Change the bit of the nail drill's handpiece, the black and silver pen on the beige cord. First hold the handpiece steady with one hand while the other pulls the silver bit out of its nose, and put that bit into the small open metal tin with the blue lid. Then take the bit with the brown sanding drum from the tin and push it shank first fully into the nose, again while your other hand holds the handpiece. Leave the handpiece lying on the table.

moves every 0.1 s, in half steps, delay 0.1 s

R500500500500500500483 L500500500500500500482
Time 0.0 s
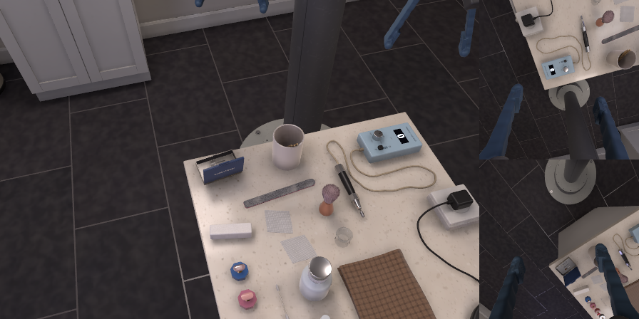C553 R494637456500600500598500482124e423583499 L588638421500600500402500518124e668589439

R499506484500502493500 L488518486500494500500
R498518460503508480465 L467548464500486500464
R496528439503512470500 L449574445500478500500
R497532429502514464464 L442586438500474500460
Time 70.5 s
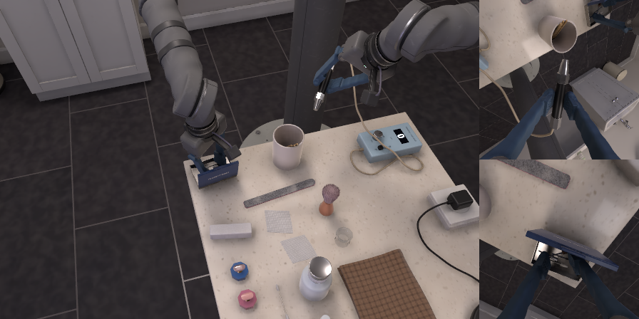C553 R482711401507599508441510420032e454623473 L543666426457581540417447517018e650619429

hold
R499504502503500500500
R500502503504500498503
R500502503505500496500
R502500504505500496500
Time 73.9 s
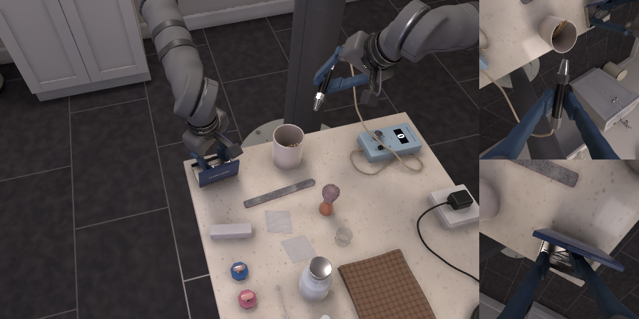C553 R484710404509599511441514421034e454622473 L543666426457581540417447517018e650619429

R498504499499500502500
hold
hold
hold
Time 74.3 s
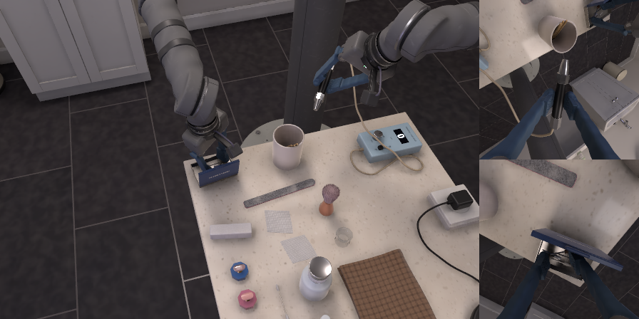C553 R483710403508599510441513420035e454622473 L543666426457581540417447517018e650619429

hold
hold
R500504500499500502500
R498506499495500504500
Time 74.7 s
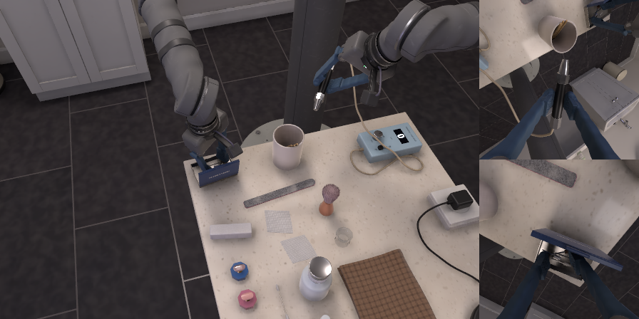C553 R483710403508599510441513421035e454622473 L543666426457581540417447517018e650619429

R498506499494500505500
R498508499492500507500
R498508499491500508500e487510510
R498508499492500507497
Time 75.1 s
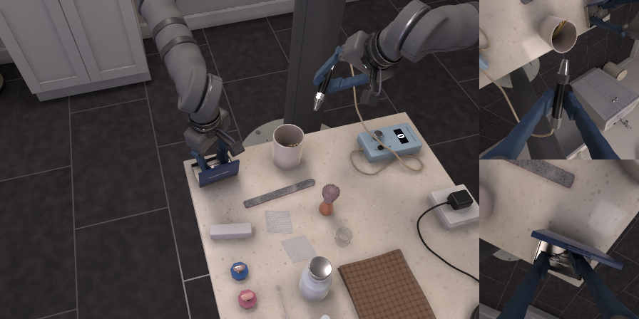C553 R483710403504600506440507420035e452622474 L543666426457581540417447517018e650619429

R498506499495500504500
R498506499
R498504499
hold
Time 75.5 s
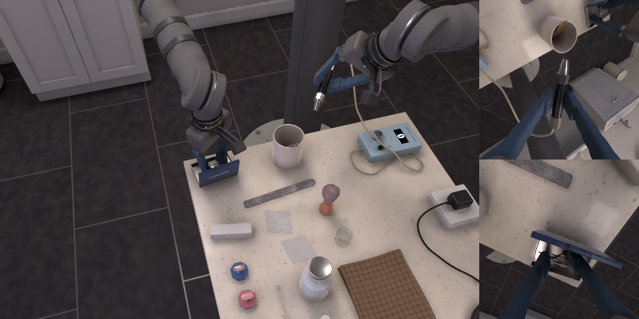C553 R483711402502600502440503420032e450624475 L543666426457581540417447517018e650619429

R500504500504500498500
R500502500505500496500
R500502500506500495500
R500502500506498495500
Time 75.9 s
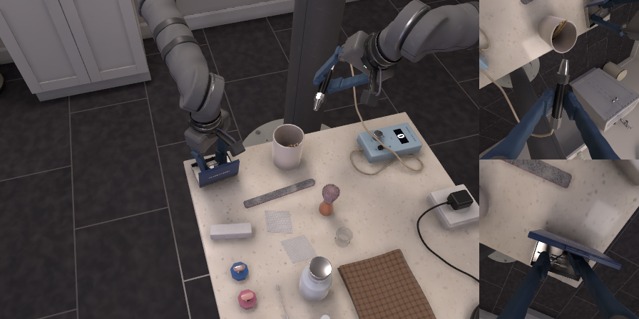C553 R482711402503600504440505420032e451624475 L543666426457581540417447517018e650619429

R500502500506500495500
R500500497505500496500
R497500498504500498500
R500498497504500498500
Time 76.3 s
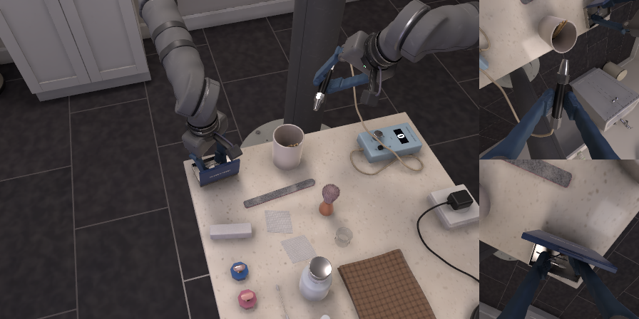C553 R482711402506600508440510420032e453624474 L543666426457581540417447517018e650619429

R498500499
hold
hold
R500500500
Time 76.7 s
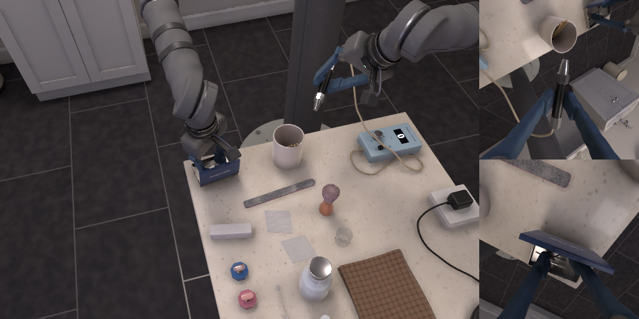C553 R482711402507599509441511420032e455624473 L543666426457581540417447517018e650619429

hold
hold
R498498499501500498497
R498498499502500497500
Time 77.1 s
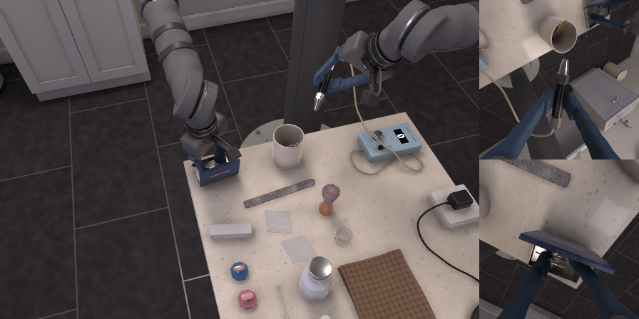C553 R482711402507599509441511420032e455624473 L543666426457581540417447517018e650619429

hold
R500500497
R500502497503500500500
R500502497503500500493
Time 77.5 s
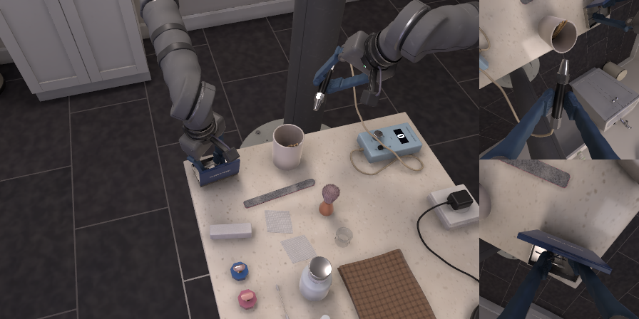C553 R482711401508599510441513421029e456624473 L543666426457581540417447517018e650619429

R500500497
R497500498502500497497
R497500498
R495500496502500497497
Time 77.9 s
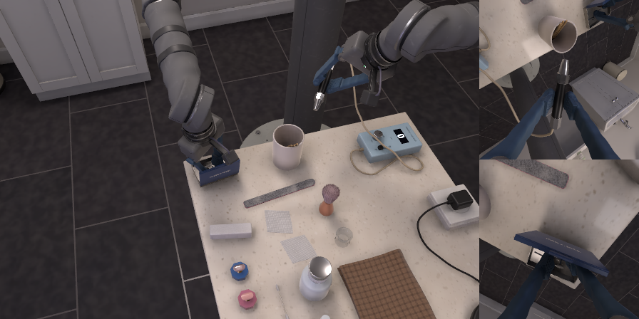C553 R482711401509599512441515421019e458624472 L543666426457581540417447517018e650619429

R498500496
R496502495503500500497
R498502496499500502500
R498504496494500505497
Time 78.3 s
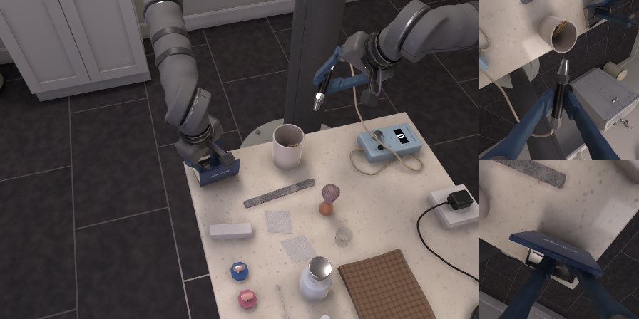C553 R481711400510599513441517421013e460624471 L543666426457581540417447517018e650619429

R497504498490500507500
R497502498490500507500
R497502498494500505500
hold
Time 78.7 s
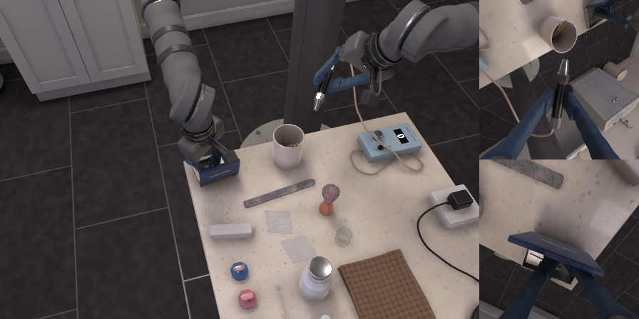C553 R481712400506600508441510420010e457624472 L543666426457581540417447517018e650619429

hold
R501500498
hold
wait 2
R500502500499500502500
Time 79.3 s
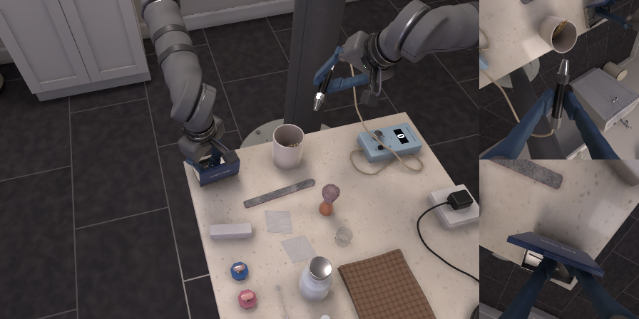C553 R480712399505600507440509420010e456624472 L543666426457581540417447517018e650619429

R500502500499500502490
hold
hold
hold
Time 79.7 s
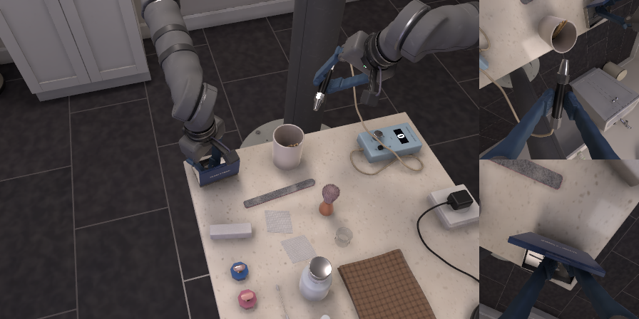C553 R480712399505600507440508420005e456624472 L543666426457581540417447517018e650619429

hold
hold
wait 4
R499488502
R499478504
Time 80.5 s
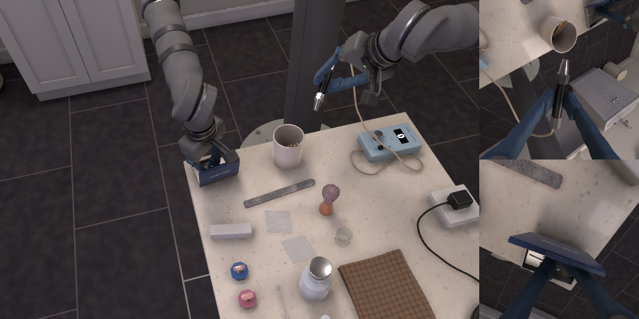C553 R480712399505600507440508420004e456624472 L543666426457581540417447517018e650619429

R498472506500508500500
R500476507503516500500
R502484507504526501500
R506490505504532501500
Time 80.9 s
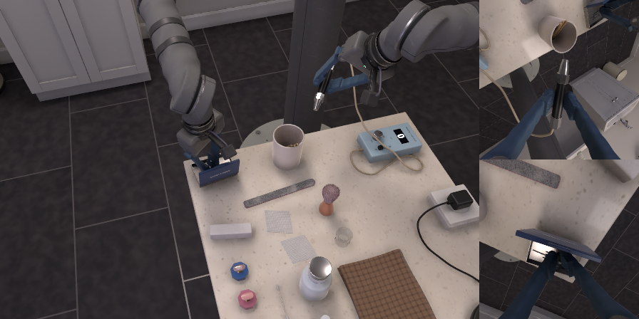C553 R480708400505600507436509424004e453622473 L543666426457581540417447517018e650619429

R506494505503536502500
R506498505503538502500
R508500506506540502500
R508500506506542502500
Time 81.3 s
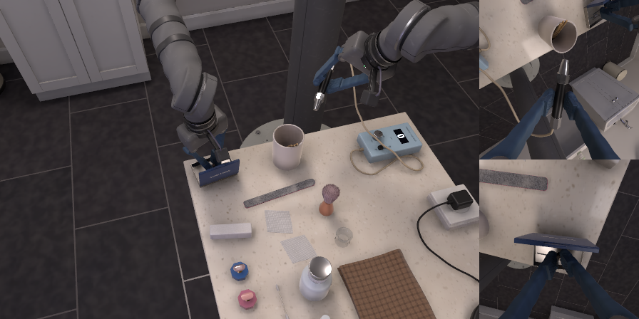C553 R481707401505600508420509441004e453622473 L543666426457581540417447517018e650619429

R506500505506544502500
R506500505503544502500
R506500505503542502500
R508500506503542502500
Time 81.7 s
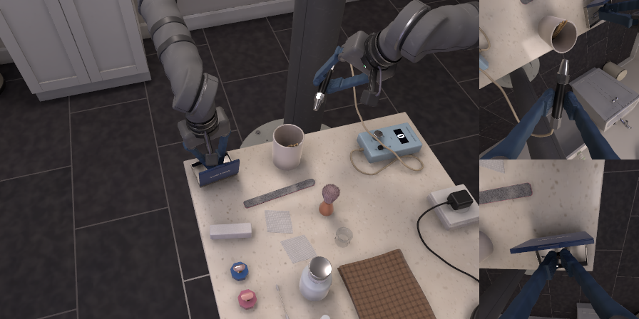C553 R483707402507599510407510465004e454622473 L543666426457581540417447517018e650619429

R508498506506542502500
R508500506506542502500
R508498503506542502500
R508500503503542502500
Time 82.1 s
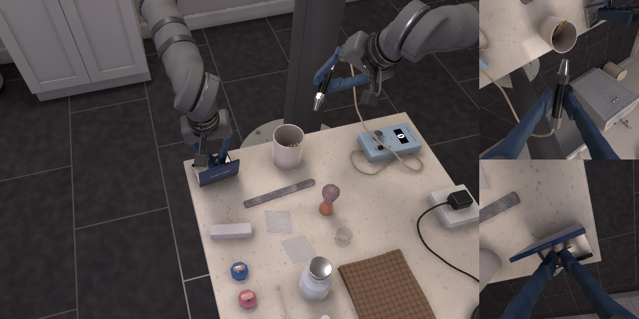C553 R484707403508599511401509490004e453623474 L543666426457581540417447517018e650619429

R506498505503544502500
R508500506505544504500
R508500506506544502500
R508500506506542502500
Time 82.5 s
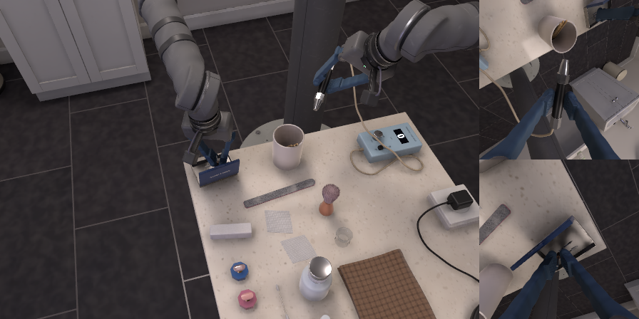C553 R485707404509599511402507518004e453624474 L543666426457581540417447517018e650619429

R506500505504542501500e497516508
R506500505504542501500
R508500506504542501500
R508500506506542502500
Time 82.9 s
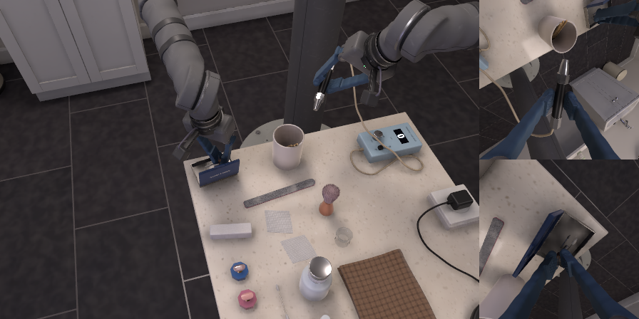C553 R487707405511599511410505544004e453626475 L543666426457581540417447517018e650619429

R511500506506542502500
R511500506506542502500
R512498507506542499500
R512498507507542498500
